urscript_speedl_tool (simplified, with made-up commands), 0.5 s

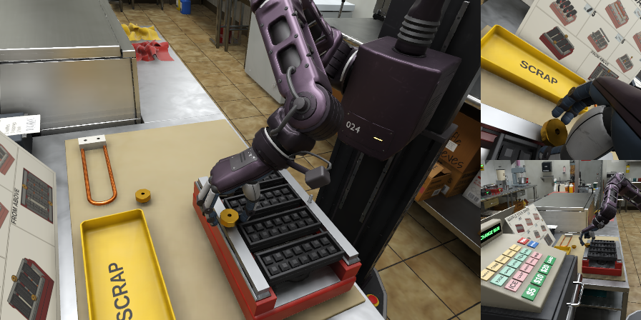R 23 369 349, 0 100 -1, -99 0 -12, 35, tips 13 16 105, 20 62 105, 5 63 105, -8 34 55, -18 33 50. Base. Camera 484, 7 60 80, 99 -11 0

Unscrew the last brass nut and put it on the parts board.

speedl(in_tool([0.001, 0.000, 0.002, 0.01, -0.01, 0.09]), a=5)
rq_move(188)
set_thumb([0.000, 0.008, -0.002])
set_index([-0.001, 0.002, -0.001])
set_middle([0.000, -0.006, -0.002])
set_ring([0.000, 0.000, 0.000])
set_little([0.000, 0.000, 0.000])
set_base([0.000, 0.000, 0.000])
